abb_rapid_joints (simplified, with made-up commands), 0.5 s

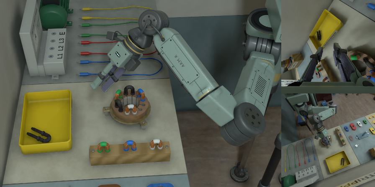R joints -78 88 59 119 113 96 6, 730 210 150, 61 24 -75, -43 -70 -57, 32. Torso joints 555. Base. Camera 559 1057 977, 4 -70 -71, -100 -7 1
MoveAbsJ [-77.9,88.1,58.9,119.2,112.7,96.5,6.3], v10, fine, tool0;
g_MoveTo 32.2;
Set_torso [554.6];
Set_base [0.0,0.0,0.0];

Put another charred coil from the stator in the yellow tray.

MoveAbsJ [-78.3,81.6,49.0,130.2,103.4,106.0,-39.6], v200, fine, tool0;
Set_base [-0.1,-0.2,0.0];
